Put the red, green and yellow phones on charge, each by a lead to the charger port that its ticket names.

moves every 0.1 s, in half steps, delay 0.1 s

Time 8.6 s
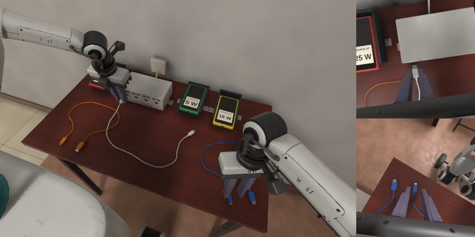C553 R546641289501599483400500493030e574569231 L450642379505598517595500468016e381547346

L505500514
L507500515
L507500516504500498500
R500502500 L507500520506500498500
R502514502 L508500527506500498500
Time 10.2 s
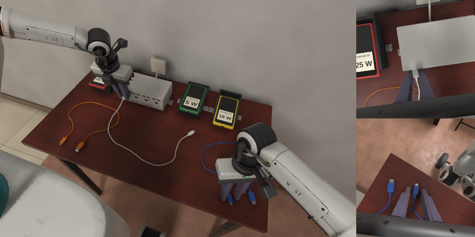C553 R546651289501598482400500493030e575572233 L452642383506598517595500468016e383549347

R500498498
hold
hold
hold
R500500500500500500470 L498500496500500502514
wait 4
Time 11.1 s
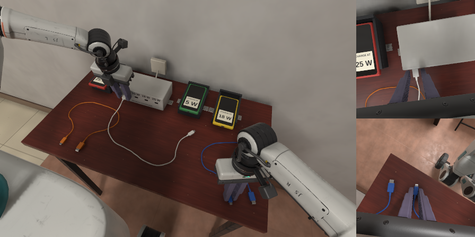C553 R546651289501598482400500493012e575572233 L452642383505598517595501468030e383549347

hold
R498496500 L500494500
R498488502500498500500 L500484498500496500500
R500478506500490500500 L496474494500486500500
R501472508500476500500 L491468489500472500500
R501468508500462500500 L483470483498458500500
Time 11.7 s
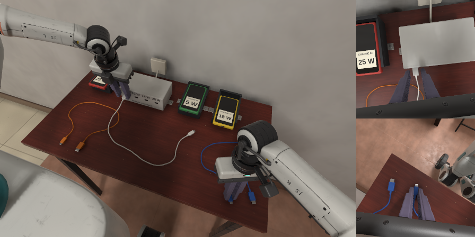C553 R546648290502598482401500489012e575572233 L451639382504598517596501473030e383547346

R501466510500454500500 L476474476498448500500e487484489
R501464516500450500500e497480516 L468480472500444500500e483484489
R501466522498448500500 L464486470500444500500
R500470526498446500500 L462490467500442500500e481486491
R498476530500448500500 L462496465500442500500e478498495
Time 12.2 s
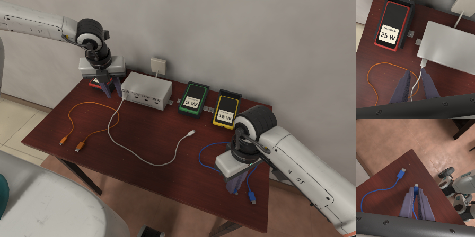C553 R546639293509598485414500449012e574567237 L444633376496598517598500519030e379541342

R498480536502448500500 L462498465500442500500
R497484538500448500500 L462500467498442500500
R497490540500448500500 L462500467498442500500e478502499
R497496542500448500500 L462500465498442500500e474504500
R497500542500446500500 L462502463500442500500
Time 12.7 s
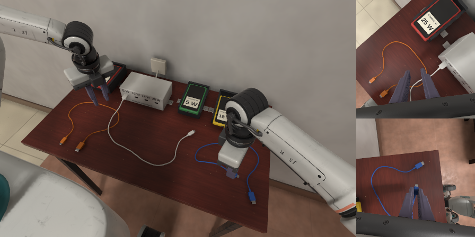C553 R546634303515598491449500414012e573564244 L434632367488599513574500568030e373540341

R497500542502446500500 L464500466500442500500e476502494
R497500542502448500500e495492518 L464500466498442502500e470512498
R495500542500448500500e493490522 L462500465498442500500
R495498542500448500500 L462502465500442500500
R495500540500448500500 L464500464500442500500e464512496
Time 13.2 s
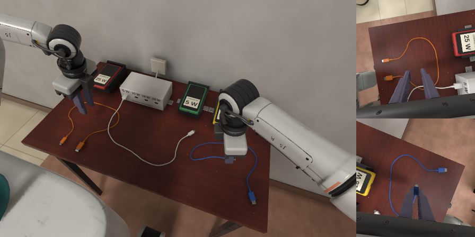C553 R545634314518598499497500400012e571561251 L424632357484599504528500596030e365541339

R497500542500448500500 L466500464500442500500e460520497
R495500544500446500500 L464502466500442500500
R495502542502446500500 L466502466498442500500e458518491
R495504540502448500500 L466502466498442502500e455518489
R497506540500448500500 L466504466500442502500e453526489
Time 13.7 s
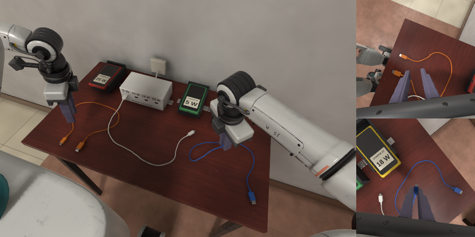C553 R544634326516598508545500411012e570562255 L414632347484599495473500596030e354544337

R497508540500446500500 L466506466500442500500e447530484
R497514538500446500500 L468512468500442500500e451532485
R502518536500448498500 L470518470500442500500e453538485
R504520532500450498500 L478524474498442500500e461536487
R502520524502454500500 L487530485498442500500e473528490
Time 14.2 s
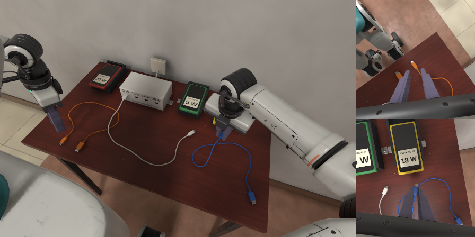C553 R543637336510599514582500443012e569563260 L405635339489599488427500568030e340553333

R503518516502464500500 L496528494500450502500e482532499
R503512510500480500500 L500520496500464502500
R502506506500492500500 L500512498500480500500
R500504502 L500504500500492500500
hold
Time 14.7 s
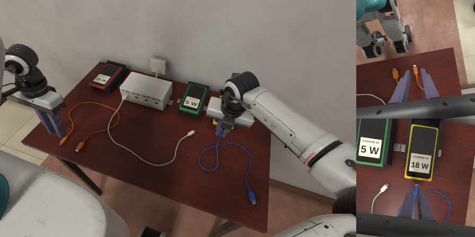C553 R544641341506598517595500468012e569566261 L404641336495599484406500535030e335559332

L500500500
hold
hold
R505498508
R509498515
R507498516
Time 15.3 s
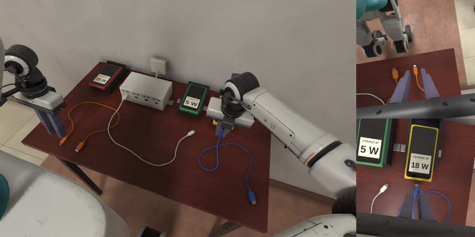C553 R545642341506598517595500468012e569566261 L403641336495599484406500534030e335559332

R505498516
R505500518
R507498520
R507498520
R507500522
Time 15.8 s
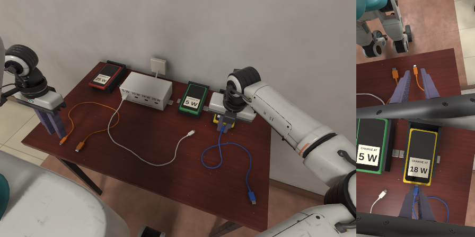C553 R546641346506598516595500468012e568566265 L403641336495599484406500534030e335559332

R507500522502498498500
R509498523 L500502502
R508498525504500498500 L502514504500498500500
R510498529508502499500 L504528504
R508498525 L504536504500498500500
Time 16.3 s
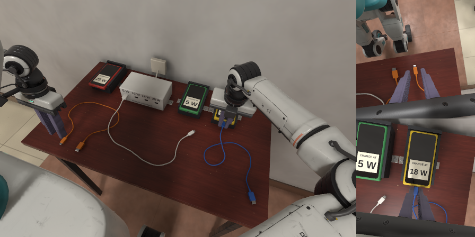C553 R548642351506599516595500468012e566567269 L404642337495599484406500533030e335560332

R509498523 L502540504
R505498510506500498500 L502534504
R502498500502500498500 L502522502
R500498498 L500510500
Le498508500
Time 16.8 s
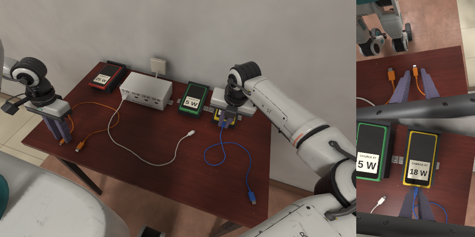C553 R548642351506599516595500468012e566567269 L404651337495599484405500532030e337563335

L500500500
hold
R500498500500500502518 L500500500500500500470
hold
hold
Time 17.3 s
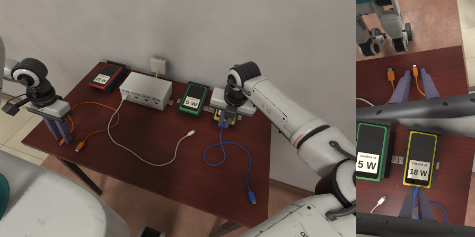C553 R548641351506598516595500468012e567567268 L404651337495599484405500532030e337564335

hold
hold
hold
L500498500
R500496498 L500492502
R498490498500502500500 L500484504500504500500
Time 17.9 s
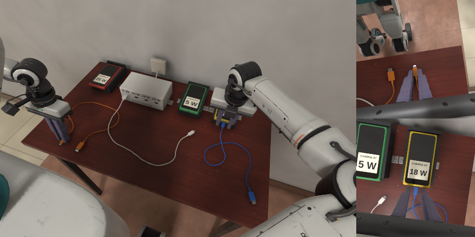C553 R548641351506598516595500468030e567567268 L404651337495599484405500532012e337564335

R498484498500504500500e498486498 L502476506500518500500
R498480496500506500500 L501472508500534500500
R496480496500508500500 L499468510500546502500
R492480495500510500500 L499466512500552502500
R486482495500510500500 L503466516500556500500
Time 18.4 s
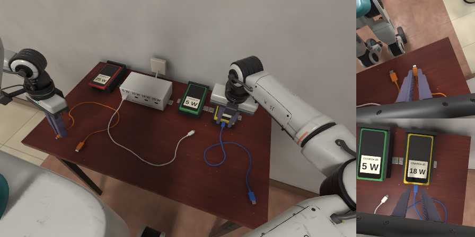C553 R547636350506598516593500463030e566564267 L404644339490598486418500557012e338561335

R482484493500510500500 L503470522500556500500
R480488495500510500500 L504472526500556500500
R478490497500508500500 L504476528500556500500e516486505
R476492496500508500500 L506482532500556500500e516486505
R476494496500510500500 L508486537500556500500
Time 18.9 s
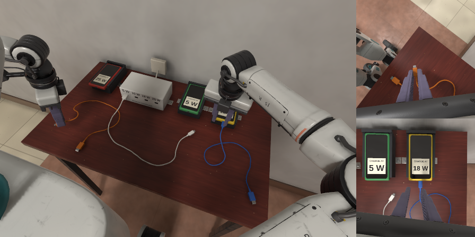C553 R542633348508598516589500455030e565562268 L405636346484599493459500591012e342558337

R476496496500510500500 L507492539500556500500
R476498496500510502500 L507496539500556500500
R476498498500510502500 L507498539502556500500
R476498498500510500500 L509498539502556500500
R476500496500510500500 L509500539500556500500e508498505
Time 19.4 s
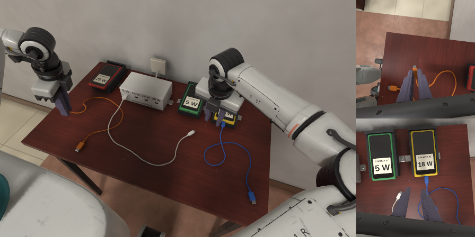C553 R535632348509598515584500446030e564560270 L407634356483598502510500599012e346557339

R476500496500510500500 L509500539500556500500
R476502498500510500500 L509500539502556500500
R476502498500510500500 L509500539500556500500
R476502496500510502500 L509500539500556500500
R476502496500508502500 L511500539500556498500
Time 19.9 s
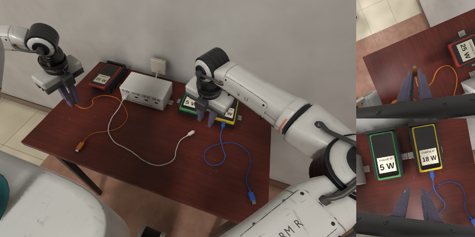C553 R529632347511598514579500438030e562559273 L410634367486598510559500581012e348558340

R476504496500508500500e489490511 L511500539500556498500
R478506497500510500500 L510502537500558500500
R478508499500510500500 L512504537502558500500e500500500
R478510499498510500500 L512506537502556500500
R478512499500510500500 L512508537500556500500
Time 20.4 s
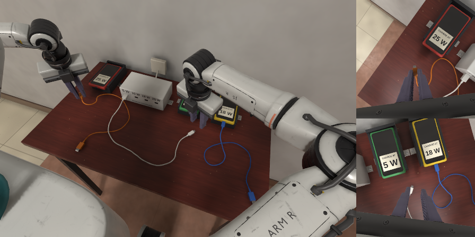C553 R523634346512598513573500432030e559557277 L413635377494598516592499539012e347560341

R482516497500510502500 L512512535500556500500
R488520497500510502500 L512516531502556500500
R492520499500510500500 L512518529502556500500
R494520500500510500500 L510520525500552500500
R498518500500510500500 L509518519500544500500
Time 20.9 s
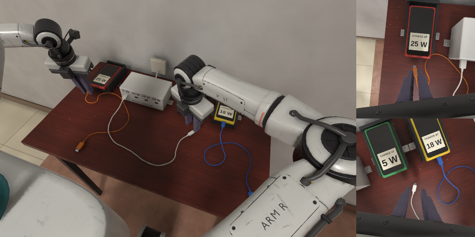C553 R519638346513598512566500425030e557558280 L416639386502598517599500487012e347564342

R500512500 L505514512500530500500
R500508500500504500500 L501510508500516500500
hold
hold
hold
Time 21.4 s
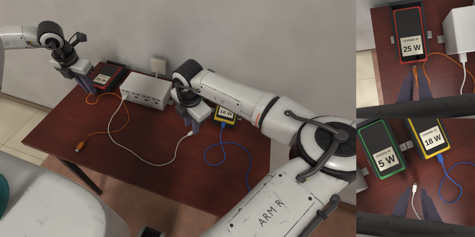C553 R519641346513599511562500422030e557560281 L417642388506599516595500469012e348567343

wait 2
L504500504
L505500510
L505500514
L505500516
L507500520502500500500
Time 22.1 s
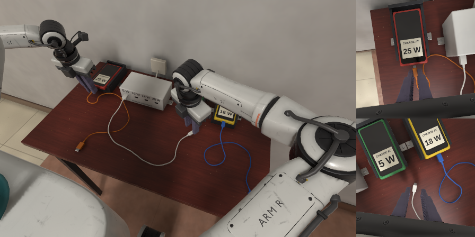C553 R519641346513599511562500422030e557560281 L418642390506599516595500469012e349567343

R500502500 L508500525504500498500
R498514502500502500500 L508500525504500498500e512496505
R496528504500504500500 L510500531506500496500e512496505
R498540504
R500542502
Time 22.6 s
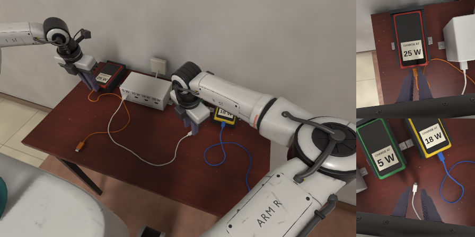C553 R518644346513598511561500421030e556561282 L419642394506599516595500469012e352566345

R500534502 L503500508506500498500
R500522504 L500500498502500500500
R502510502 L498500496
R500504500
hold
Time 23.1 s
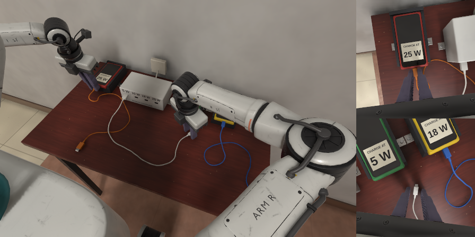C553 R518651346513599511561500421030e556564284 L420642394505598517595500468012e352566345

L500500498
R500500500500500500470 L500500498498500500518
hold
L500500500500500500500
hold
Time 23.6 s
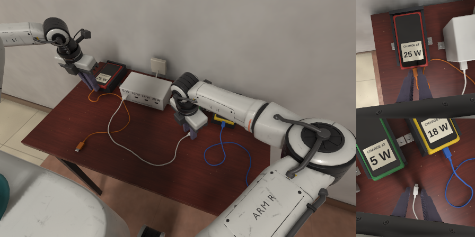C553 R518651346513599511561500421030e556564284 L419642393506599516595500468013e351566345

hold
hold
L500498500
R500496500 L498490498500498500500
R500492500 L498482496500492500500
